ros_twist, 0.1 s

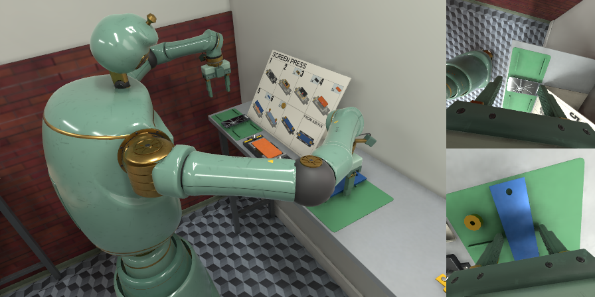R 579 -284 23, 0 1 -100, -1 -100 -1, 71. L 499 326 137, 0 0 -100, 100 -1 0, 71. Base. Camera 54 -760 646, 30 77 -57, 89 -44 -13

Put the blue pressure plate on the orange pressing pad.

right_twist: {linear: {x: -0.001, y: -0.003, z: -0.003}, angular: {x: 0.00, y: 0.00, z: 0.00}}
right_gripper: {position: 0.031}
left_twist: {linear: {x: 0.000, y: 0.000, z: 0.000}, angular: {x: 0.00, y: 0.00, z: 0.00}}
left_gripper: {position: 0.071}
cmd_vel: {linear: {x: 0.000, y: 0.000}, angular: {z: 0.00}}
